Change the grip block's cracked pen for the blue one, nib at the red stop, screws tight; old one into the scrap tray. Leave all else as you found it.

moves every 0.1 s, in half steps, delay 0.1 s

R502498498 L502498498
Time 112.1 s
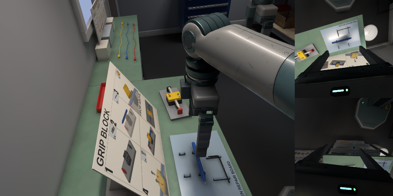C540 R592598425500600500494500400128e662497461 L522606335500600500494500400128e566541262

B501498499
B504491498
B509482496
B513473493
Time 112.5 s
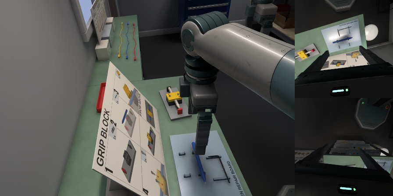C540 R592597427500600500494500400128e662497462 L521606338500600500494500400128e566541264

B517465490
B520458489
B523451487
B525446486
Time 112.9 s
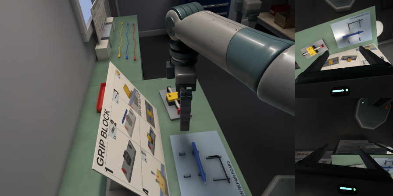C540 R588598447500600500491500400128e660497478 L515607360500600500491500400128e558542283

B527442485
L502498498 B528439484
B529437483
B529436483
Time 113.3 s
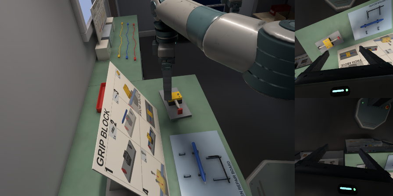C540 R585598478500600500486500401128e658497504 L507607394500600500486500401128e548541314

B529437483
B528440484
B526445485
B524449486
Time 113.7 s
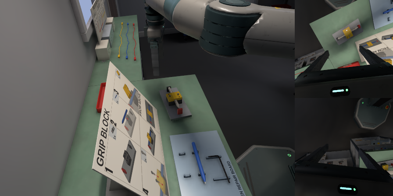C540 R583598511500600500481500402128e657497534 L501607431500600500481500402128e537541348

B521455488
B518462490
B515470492
B511478494
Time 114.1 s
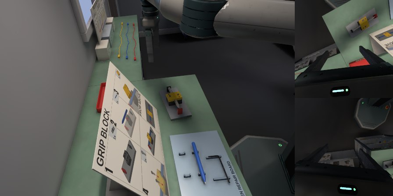C540 R582598534500600500478500403128e657496555 L498607456500600500478500402128e531541374

B506487496
hold
hold
hold
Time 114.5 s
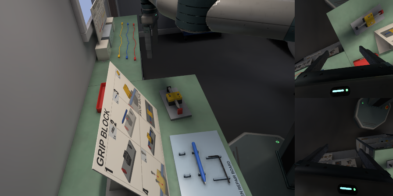C540 R582598539500600500477500403128e658496562 L498607463500600500477500403128e529541383

hold
hold
hold
hold
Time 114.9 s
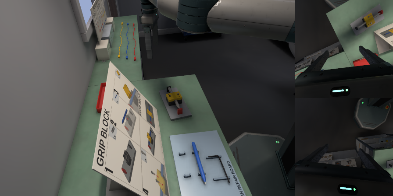C540 R582598539500600500477500403128e658497562 L497607463500600500477500403128e529541383

hold
hold
hold
hold
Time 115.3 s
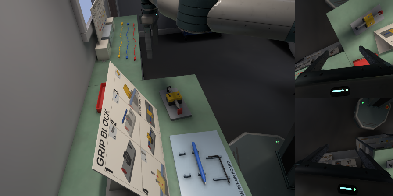C540 R582597539500600500477500403128e658497562 L498606462500600500477500403128e529541383

hold
hold
R503504496 L503504496
R503516496e494520501 L503516496e501522506
R502536498e494538501 L501536496e501540506
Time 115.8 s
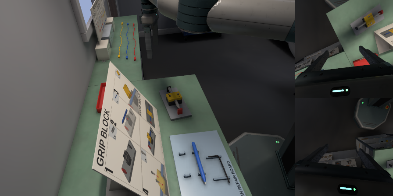C540 R582598539500600500477500403128e658497562 L498607462500600500477500403128e529542383

R500552498e492552501 L500552498e501556506
R500560498e489556502 L500560498e501560506
R500554498e492554501 L502554498e501556506
R503550496e494554501 L503552496e501556504
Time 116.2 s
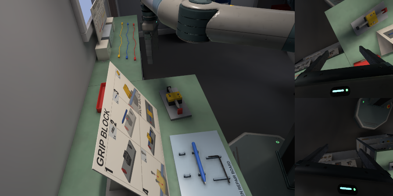C540 R582606539500600500477500403128e657504562 L497615462500600500477500403128e529549383

R503548496e496554501 L503548496e501554504
R503546496e496552501 L502546498e501554506
R502538498e498548498 L500538498e503548507
Re498532498
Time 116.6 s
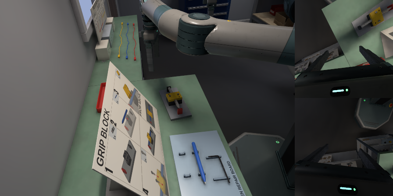C540 R582615539500600500477500403128e657513562 L498624462500600500477500403128e529559383

hold
hold
hold
hold
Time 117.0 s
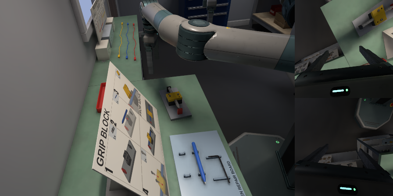C540 R582618539500600500477500403128e658517562 L497627462500600500477500403128e529562383

hold
R511482484487486504460 L514500466500488500460
R522462467474472510460 L526500431500476500460
R533442451461460516460 L534498394500462500460
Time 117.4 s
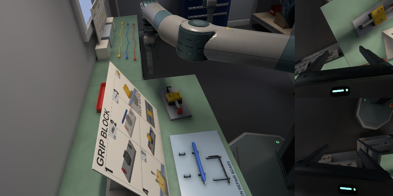C540 R583618539500600498479498402126e659518562 L498627462500600500478500402119e529562382

R540430442456452521460 L543498377500456500460
R540426440453450525460 L544500370500452500460
R540428440453450527479 L542500369500454498485
R533438447459458526500e530664538 L538500385500458498500
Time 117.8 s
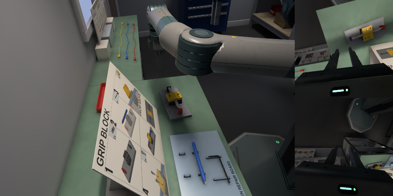C540 R589607530492596472506473404046e676538571 L504627442499600500503500400040e525561359

R528448452468466521500e494682536 L533500402500466498500
R521456457475472518500e461688530 L528500417498470498500
R518460454475476518500e445670515 L528500416498470498500
R514460443473478518500e455620505 L533500398500462498500
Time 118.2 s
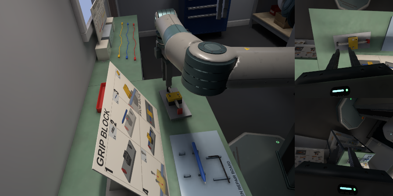C540 R593596521487586450532457416036e678570577 L510628424499600500525501403036e527560340

R510462429473480518500e470562499 L541500379500458498500
R500466417478486512500e484504501 L541498375500456498500
R490472413482490509500e467500503 L540500381500458498500
R479482419488498502500e433528503 L536500396498462498500
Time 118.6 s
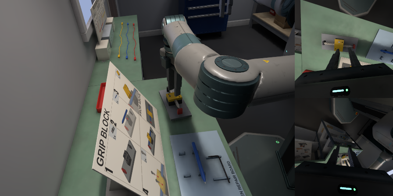C540 R594590510485575436547449428036e671585578 L516628406500600500547501412036e531560321

R472492426490502498500e399560497 L532500408498466498500
R467498430493504495500 L528500417498470500500
R463500421495506493500 L529500410500468500500
R454502401496508489500 L537500391500460500500
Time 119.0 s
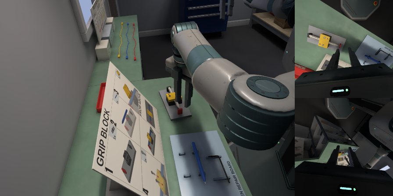C540 R590588497485571432547444432036e658591578 L522628389500600500565500424036e538560305

R445504383496510487500 L542500373500454500500e575510389
R440504374496512485500 L545502366500452498500e588512385
R438504374497514483500 L545502366500452498500e598514387
R440504376497514483500 L547500366498452498500e606518390
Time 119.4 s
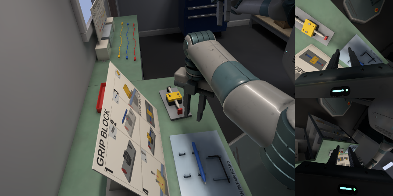C540 R581589479487571431539439431036e632596573 L528628369499600501583501444036e551562286

R440506376496514485500 L547500366498452500500e613526397
R440506376496512485500 L547500366498452500500e619530404
R437506378496514485500 L545500366498450500500e626530412
R437506378494514485500 L545502368500450498500
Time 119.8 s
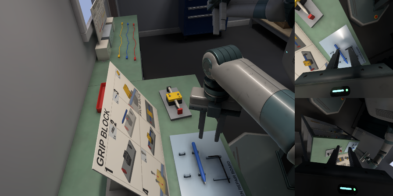C540 R570590457489572431527435429036e605596562 L536629345499600500595501470036e571566267

R437508380494514485500 L543502377498454498500
R439508380496514485500 L538500395498462500500
R437506380496514485500 L529498426498472500500
R437506380496514485500 L517498460
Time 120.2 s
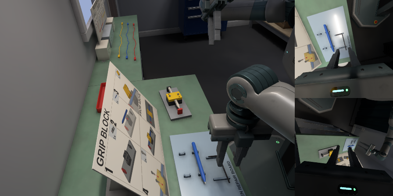C540 R559592435491571430515432428036e585596546 L543629323500600501600500498036e593572255

R437508380496514485500
R437508382497514483500
R441506391496514485500
R449504406496512487500
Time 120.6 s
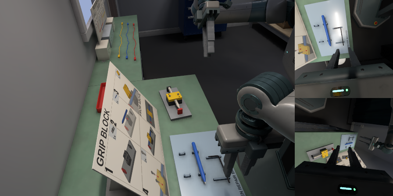C540 R548593414493571430502430428036e570594528 L545629318500600500600500504036e599574253

R465502433497510491500
R482502464
hold
R500498502
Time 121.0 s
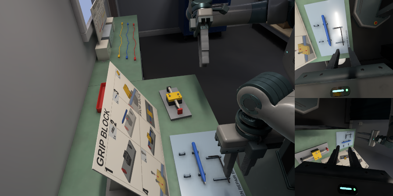C540 R541594400494572430494430429036e563592516 L545629318500600500600500504036e599574253

hold
hold
hold
hold
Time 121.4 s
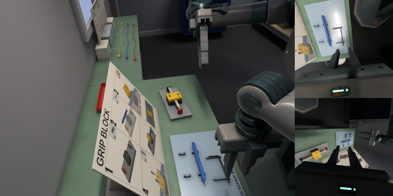C540 R540594400494571430493430429036e563593516 L545629318500600500600500504036e599574253

hold
R504496503 L504496503
hold
R504496503
R504498503
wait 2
L501526504
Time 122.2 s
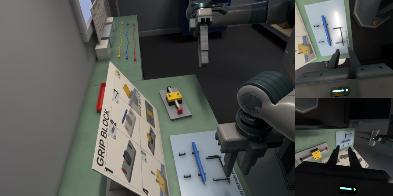C540 R541594400494571430493430429036e563593516 L545629318500600500600500504036e599574253

L499556506
L501580506
L501582506
L501568504
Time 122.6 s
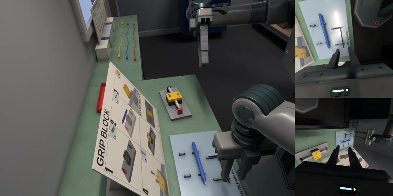C540 R541594400494571430493430429036e563593516 L545639319501600500600499504036e598574253

L502548502500500502500
L502524500
hold
hold
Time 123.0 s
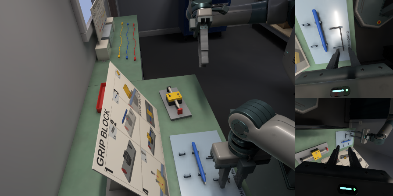C540 R541594400494571430493430429036e563593516 L545647319500600500600500504036e598576253

L502498502
L502498502500500500464
hold
hold
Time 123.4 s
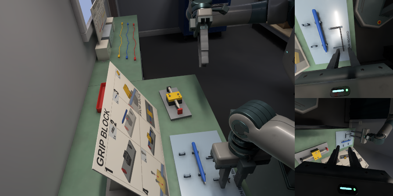C540 R541594400494571430493430429036e563593516 L545648319500600500600500504018e598576253

hold
hold
hold
L502468502
L503438507502500500500
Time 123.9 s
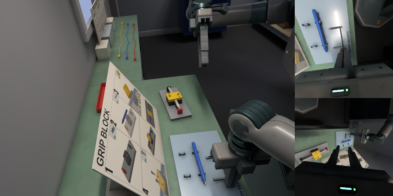C540 R541594400494571430493430429036e563593516 L545648319500600500600500504003e598576253

L502418525508502499500
L500418551516502499500
L496430584531506497500
L493446612541508497500
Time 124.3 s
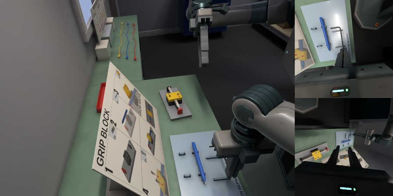C540 R541594400494571430493430429036e563593516 L545636323500600504600500504003e597574253

L494456631549508496500
L493460639551508496500
Re500502500 L495460641553508499500e467490515
L493458641553508499500e467488515
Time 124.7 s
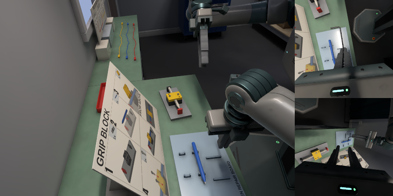C540 R541594400494571430493430429036e563593516 L543628343503595530600497499003e591573256

L493456639555508501500
R502502498 L492456634553506501500
R499520480 L494462619546504502500
R499544457 L494468594538504500500
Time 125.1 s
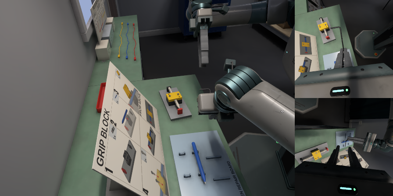C540 R541594400494571430493430429036e563593516 L542621367506582557600498493003e585571258

R498564439 L498480559526502500500
R497568433 L499490528
R497556443
R498540461
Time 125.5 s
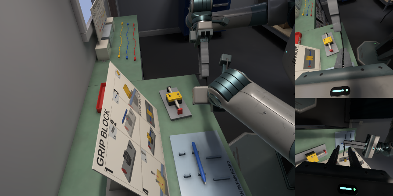C540 R540604391494571430493430429036e561598509 L540617379507571570600500491003e582572260

R501520480
hold
hold
R502498500500500502465
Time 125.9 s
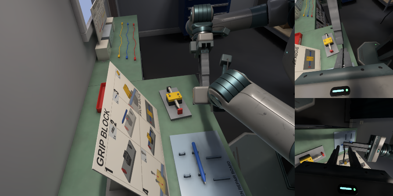C540 R539609385494571430493430429036e561602505 L541617380506570571600500491003e582572260

hold
hold
hold
R504498503
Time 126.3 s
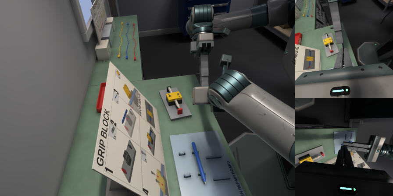C540 R539609385493571430494429430004e561602505 L541617380506570571600500491003e582572260

hold
hold
L502498500498500500527
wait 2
L502498502500500502500
